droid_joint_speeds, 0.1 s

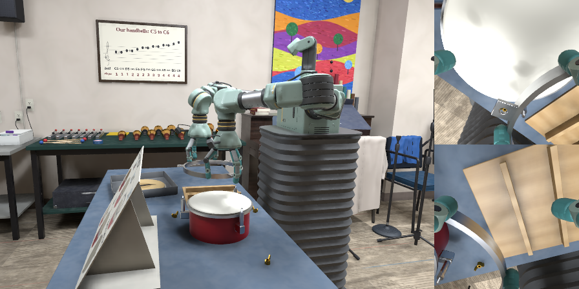R joints 96 -2 -99 71 -113 101 -1, 524 79 184, 0 -1 -100, -75 -66 1, 98, tips 0 -58 147, 47 27 146, -48 34 146. L joints 105 55 -110 106 -117 102 -1, 471 334 185, -2 6 -100, 95 -31 -4, 105, tips 0 61 147, 52 -30 147, -49 -36 146. Torso joints 390. Base. Camera 709 1265 462, -21 -96 -18, -98 21 2

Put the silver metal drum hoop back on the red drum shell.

[0.00, 0.00, 0.00, 0.00, 0.00, 0.00, 0.00, 0.33, 0.000, 0.000, 0.000, 0.000, 0.000, 0.000, 0.000, 0.000, 0.000, 0.00, -0.01, 0.00, -0.03, 0.00, 0.00, -0.02, 0.28, 0.000, 0.000, 0.000, 0.000, 0.000, 0.000, 0.000, 0.000, 0.000, 0.000, 0.000, 0.000, 0.00]
